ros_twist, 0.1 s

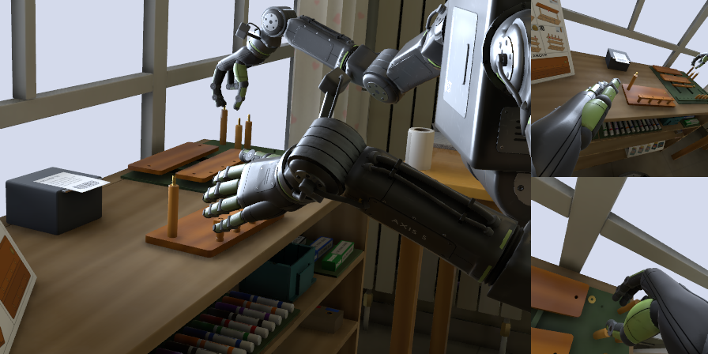R 462 -696 123, 5 6 -100, 80 -59 1, 29, tips 15 24 124, 24 69 125, 6 69 125, -10 40 66, -21 39 59. L 336 200 159, -34 -74 -58, -93 37 7, 29, tips 56 -104 74, 27 -143 97, 4 -153 102, -18 -145 97, -39 -122 87. Base. Camera 372 1247 469, 0 -97 -26, -100 -1 6

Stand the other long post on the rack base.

right_twist: {linear: {x: -0.101, y: -0.129, z: 0.021}, angular: {x: -0.17, y: 0.05, z: 0.02}}
right_gripper: {position: 0.030}
right_thumb: {thumb_x: 0.000, thumb_y: 0.000, thumb_z: 0.000}
right_index: {index_x: 0.000, index_y: 0.000, index_z: 0.000}
right_middle: {middle_x: 0.000, middle_y: 0.000, middle_z: 0.000}
right_ring: {ring_x: 0.000, ring_y: 0.000, ring_z: 0.000}
right_little: {little_x: 0.000, little_y: 0.000, little_z: 0.000}
left_twist: {linear: {x: 0.000, y: 0.000, z: 0.000}, angular: {x: 0.00, y: 0.00, z: 0.00}}
left_gripper: {position: 0.029}
left_thumb: {thumb_x: 0.000, thumb_y: 0.000, thumb_z: 0.000}
left_index: {index_x: 0.000, index_y: 0.000, index_z: 0.000}
left_middle: {middle_x: 0.000, middle_y: 0.000, middle_z: 0.000}
left_ring: {ring_x: 0.000, ring_y: 0.000, ring_z: 0.000}
left_little: {little_x: 0.000, little_y: 0.000, little_z: 0.000}
cmd_vel: {linear: {x: 0.000, y: 0.000}, angular: {z: 0.00}}
